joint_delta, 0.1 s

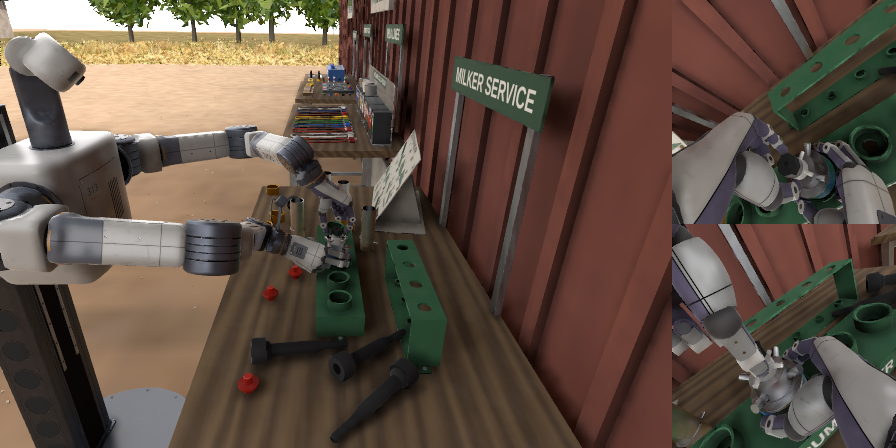R joints 85 -1 -113 87 -164 81 4, 636 127 84, 68 57 -46, 64 -77 0, 65, tips 16 7 124, 24 87 125, 7 88 125, -10 43 56, -22 42 51. L joints 89 36 -83 95 57 -79 63, 638 129 157, -1 0 -100, -100 -3 1, 22, tips 15 -21 124, 15 -73 125, 6 -43 74, -10 -40 65, -22 -39 59. Torso joints 581. Base. Camera 600 -856 641, 3 90 -43, 100 -3 1

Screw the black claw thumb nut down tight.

R495499497496498497502485t499531495i499486499m499484497r500500500l500500500 L507417485448454319777498t500498500i500503500m500500500r500500501l500500500 T503 B500500500
